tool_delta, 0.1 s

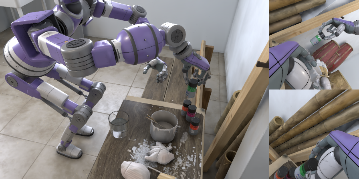R 219 509 679, 0 100 0, 100 0 0, 26, tips 15 25 124, 24 66 125, 6 67 125, -10 43 56. L 78 588 839, -50 0 -87, -87 0 50, 50, tips 15 -14 124, 21 -79 125, 4 -79 125, -12 -79 121. Camera 942, 0 63 78, 100 0 0

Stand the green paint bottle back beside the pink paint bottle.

R478527516499499500485t501517496i498490497m500494498r500499501 L505500476500500500501t500500500i500501500m500500500r500500500
